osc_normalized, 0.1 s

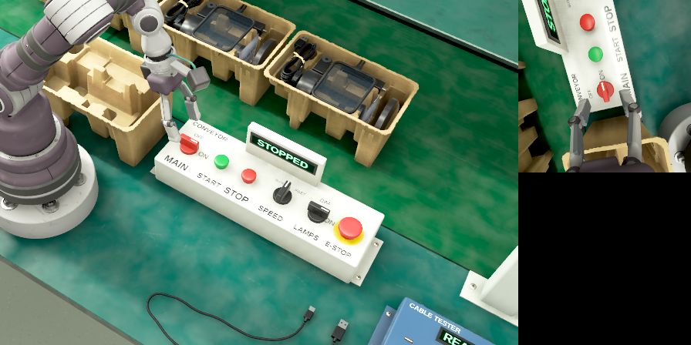R 155 167 118, 30 1 -95, 0 -100 -1, 42. Camera 512 -357 849, -23 55 -80, 86 50 10

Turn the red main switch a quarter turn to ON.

[-0.012, 0.000, 0.099, 0.000, 0.000, 0.000, -0.78]
